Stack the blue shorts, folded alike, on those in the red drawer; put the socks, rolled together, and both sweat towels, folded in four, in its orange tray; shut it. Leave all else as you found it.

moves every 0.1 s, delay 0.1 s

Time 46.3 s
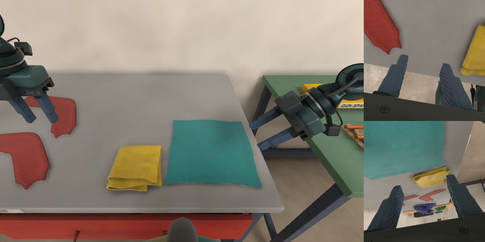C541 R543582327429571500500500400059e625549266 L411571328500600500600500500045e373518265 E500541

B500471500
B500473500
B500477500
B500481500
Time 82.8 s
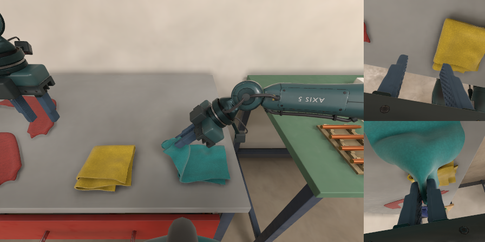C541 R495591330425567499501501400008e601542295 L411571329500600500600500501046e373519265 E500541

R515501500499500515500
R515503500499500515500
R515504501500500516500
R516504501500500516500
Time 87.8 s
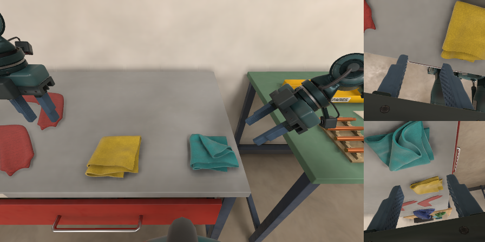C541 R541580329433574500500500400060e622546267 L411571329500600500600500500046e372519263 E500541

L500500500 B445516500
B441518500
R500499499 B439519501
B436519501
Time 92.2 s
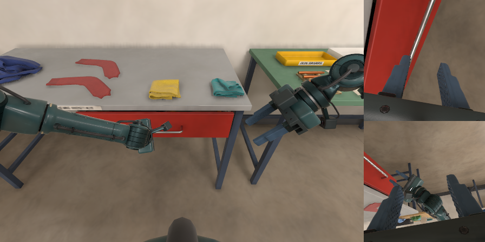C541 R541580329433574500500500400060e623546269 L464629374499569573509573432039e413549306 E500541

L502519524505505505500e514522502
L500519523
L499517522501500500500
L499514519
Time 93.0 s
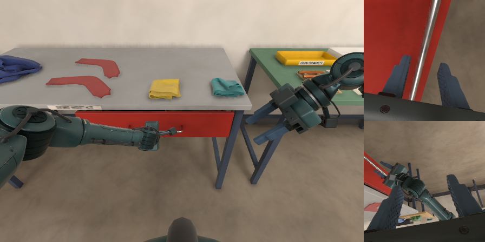C541 R541580329433574500500500400060e623546269 L465641388500564577500577436039e422559307 E500541

hold
hold
L499500500
L498500500
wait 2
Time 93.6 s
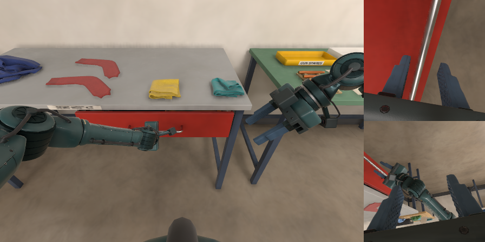C541 R541580329433574500500500400060e623546269 L464641388500564577500577436039e422559307 E500541

hold
hold
L500502503
L501503504
L501504504
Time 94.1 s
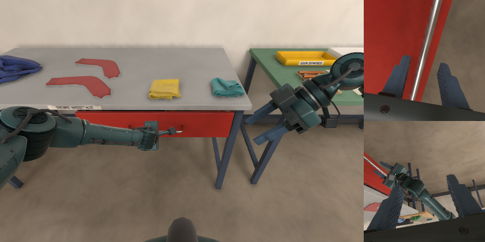C541 R541580329433574500500500400060e623546269 L465641389500564577500577436039e423560307 E500541

L500503505
L500503505
L501503504
L500503504
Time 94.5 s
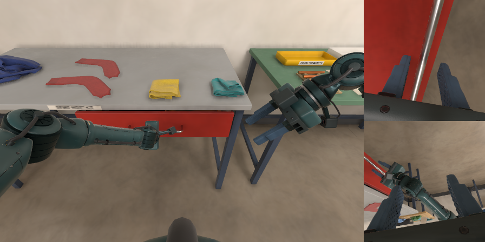C541 R541580329433574500500500400060e623546269 L465643391500564577500577436039e425561307 E500541

L500503505
L500503505
L501504504
L500503504
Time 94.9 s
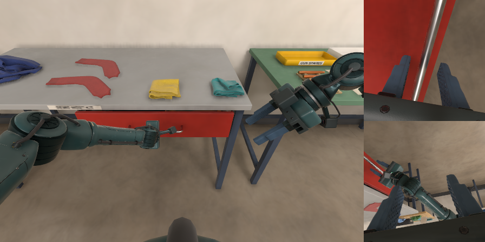C541 R541580329433574500500500400060e623546269 L465644394500564577500577436039e427563307 E500541

L500503504
L500503505
L501503505
L501503504e504507498
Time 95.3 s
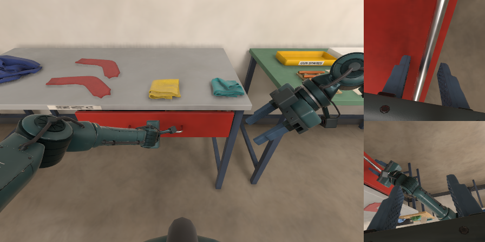C541 R541580329433574500500500400060e623546269 L465645396500564577500577436039e429565306 E500541

L500503503e502507497
L499502502
hold
hold
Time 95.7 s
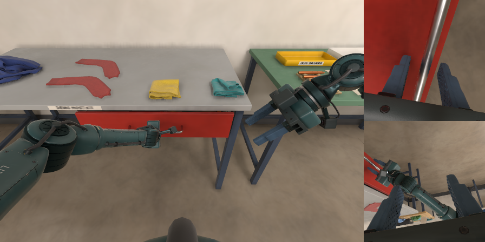C541 R541580329433574500500500400060e623546269 L465647397500564577500577436039e430567306 E500541

L500500500500500500462
hold
hold
hold
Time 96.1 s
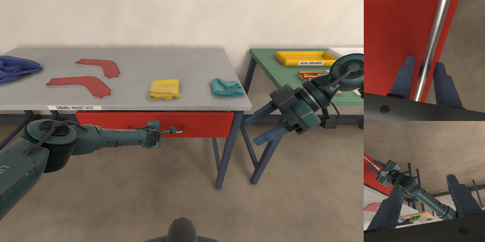C541 R541580329433574500500500400060e623546269 L465647397500564577500577436018e430567306 E500541

hold
hold
L500501499499500499500
hold
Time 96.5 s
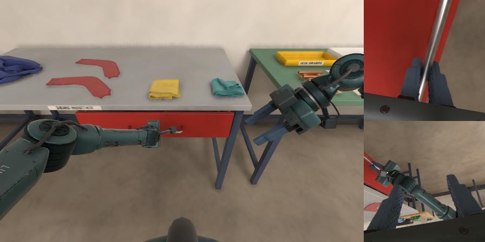C541 R541580329433574500500500400060e623546269 L465647397500564577499577436012e430567306 E500541

hold
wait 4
L500501495
L500501492
L500501489
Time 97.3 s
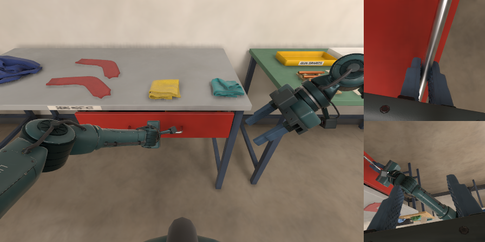C541 R541580329433574500500500400060e623546269 L465647395500564577499577436012e429566306 E500541

L499501489
L499501488
L499501487
L499501486
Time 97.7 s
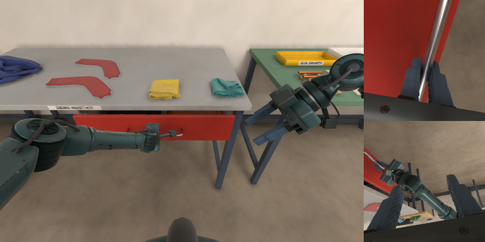C541 R541580329433574500500500400060e623546269 L465647390500564577499577436012e424566305 E500541

L499501486
L499501486
L499501485
L499501484
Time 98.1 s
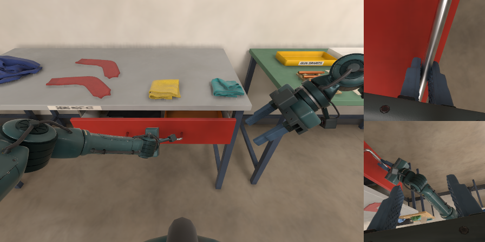C541 R541580329433574500500500400060e623546269 L465647384500564577500577436012e420565304 E500541

L499501483
L499501483
L498501482
L498501481
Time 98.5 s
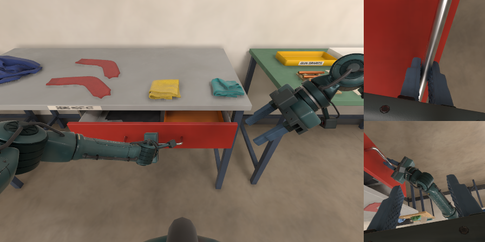C541 R541580329433574500500500400060e623546269 L465647377500564577500577436012e416566303 E500541

L498501480
L498501480
L498501480
L498501479
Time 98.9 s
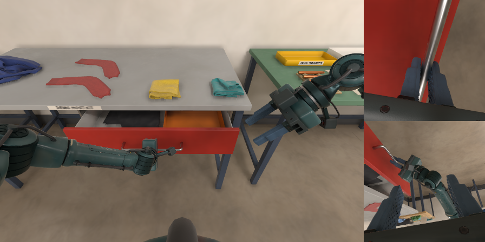C541 R541580329433574500500500400060e623546269 L465647368500564577500577436012e412566301 E500541

L498501478
L498501476
L497501476
L497500475
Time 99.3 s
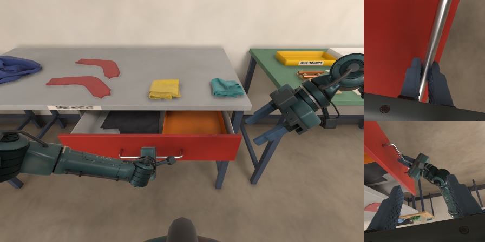C541 R541580329433574500500500400060e623546269 L465647358500564577500577436012e408567299 E500541

L497500475
L497500475
L497500474
L497500472499499500500
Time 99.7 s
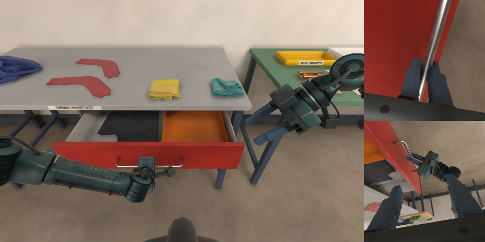C541 R541580329433574500500500400060e623546269 L465647347500564577500577436012e405569296 E500541

L497500471
L496500471
L496500474
L496500485
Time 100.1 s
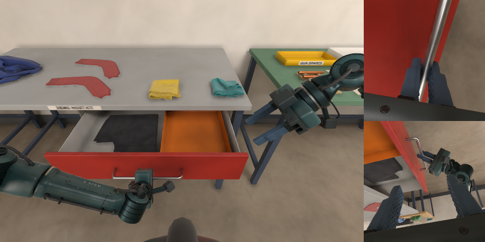C541 R541580329433574500500500400060e623546269 L466647335500564577500577436012e402572294 E500541

hold
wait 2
L496500499
L496500497
L496500494
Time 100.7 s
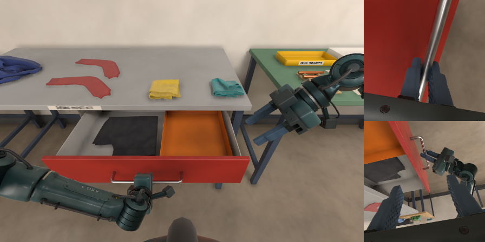C541 R541580329433574500500500400060e623546269 L466647334500564577500577436012e402573293 E500541

L496500493
L496500493
L496500494
L496500494
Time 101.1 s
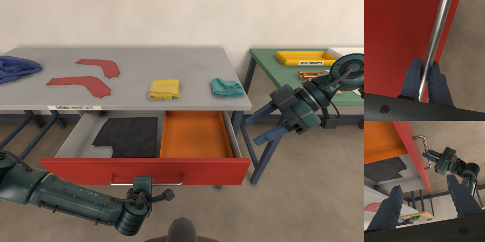C541 R541580329433574500500500400060e623546269 L466647331500564577500577436012e402573293 E500541

L496500493
L496500493e499499500
L496500493
L496500494
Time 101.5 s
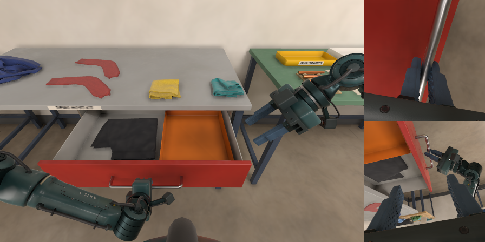C541 R541580329433574500500500400060e623546269 L466647328500564577500577436012e402573293 E500541

L496500494
L496500493
L497500493
L497500493
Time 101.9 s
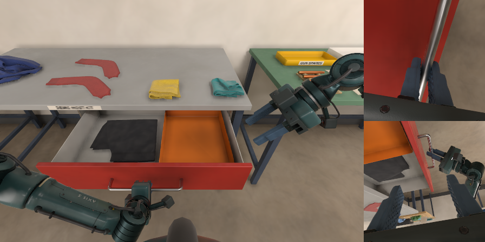C541 R541580329433574500500500400060e623546269 L466647326500564577500577436012e402574292 E500541

L497500493
L496500493
L497500493
L497500494
